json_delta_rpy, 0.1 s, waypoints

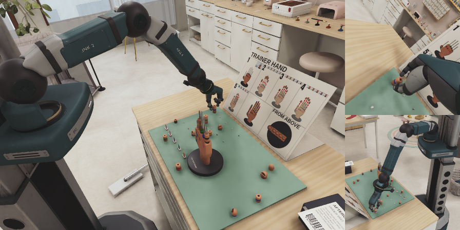R 593 416 47, 0 0 -100, 80 59 0, 15, tips 15 25 125, 15 68 125, 6 43 74. Base. Camera 465 -512 685, -7 81 -58, 99 0 -12

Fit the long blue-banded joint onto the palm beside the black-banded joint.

{"arm": {"position": {"x": 0.0, "y": 0.0, "z": 0.4}, "rotation": {"roll": 0.1, "pitch": 0.1, "yaw": 0.1}, "grip": 0.11, "thumb": {"thumb_x": 0.0, "thumb_y": 6.0, "thumb_z": 0.0}, "index": {"index_x": 0.0, "index_y": -5.0, "index_z": 0.0}, "middle": {"middle_x": -0.1, "middle_y": 0.4, "middle_z": 0.5}}, "base": {"forward": 0.7, "left": 0.0, "turn_left": 0.0}}
